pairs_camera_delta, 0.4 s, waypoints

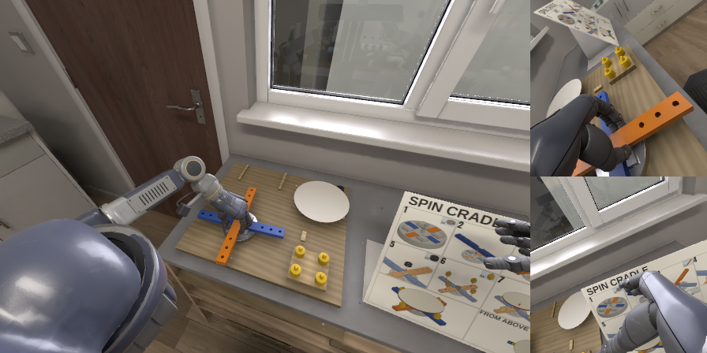R 377 107 335, -57 6 82, 77 -32 55, 96, tips 15 -12 123, 21 106 124, 4 106 125, -13 107 122, -28 104 102. L -93 161 663, 0 74 68, -97 -15 17, 24, tips 15 -26 124, 23 -64 126, 6 -65 125, -10 -43 56, -22 -42 51. Base. Head 29 43. Camera 644, 0 -73 -68

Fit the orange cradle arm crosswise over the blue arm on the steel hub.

R: position x=+0 y=+0 z=+0 | L: position x=+1 y=+9 z=+9 rotation rx=+0.1 ry=+0.0 rz=+0.0 grip=-15 thumb thumb_x=+3 thumb_y=-31 thumb_z=-12 index index_x=-2 index_y=+20 index_z=-7 middle middle_x=-1 middle_y=+13 middle_z=-6 ring ring_x=+0 ring_y=+1 ring_z=+0 little little_x=+0 little_y=+0 little_z=+0
